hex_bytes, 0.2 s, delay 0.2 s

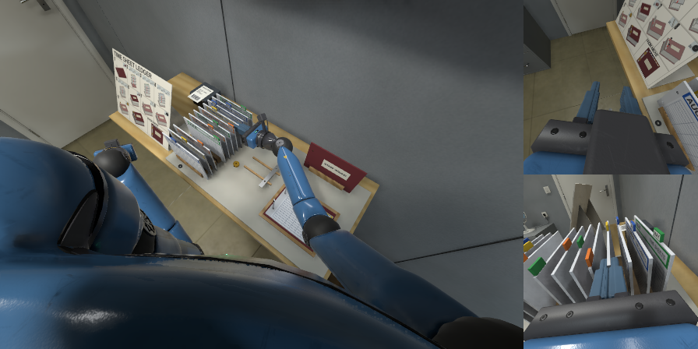R -98 597 574, -77 17 62, 63 0 78, 4. L -484 538 411, -51 58 64, 85 21 48, 36. Base. Head 17 60. Camera 741, 0 86 50, 100 0 0

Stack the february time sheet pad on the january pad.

98280373C800800800FEB8008008008008008009D0800800800800800
